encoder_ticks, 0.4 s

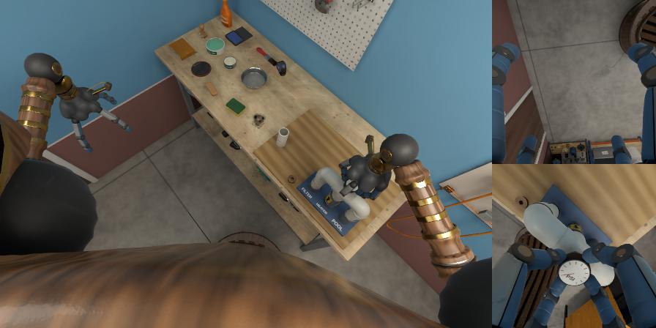R joints 100 40 -117 128 36 -104 166, 424 -308 282, 0 0 -100, -66 -75 0, 43, tips 0 -30 179, 31 0 179, 2 33 179, -32 3 178. L joints -80 -44 99 98 45 -102 79, 467 666 307, 0 0 -100, 0 -100 0, 195, tips 0 110 179, 110 0 179, 0 -110 179, -110 0 179. Torso joints 772. Base. Camera 91 14 1092, 38 8 -92, 20 -98 0
3184,2506,716,3510,2460,864,3933,43,0,-30,179,31,0,179,2,33,179,-32,3,178,1135,1542,3174,3161,2561,889,2952,195,0,110,179,110,0,179,0,-110,179,-110,0,179,772,0,0,2048

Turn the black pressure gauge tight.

3182,2506,716,3509,2460,864,3931,45,0,-31,178,32,0,179,2,34,179,-33,3,178,1135,1542,3174,3161,2561,889,2952,195,0,110,179,110,0,179,0,-110,179,-110,0,179,772,0,0,2048
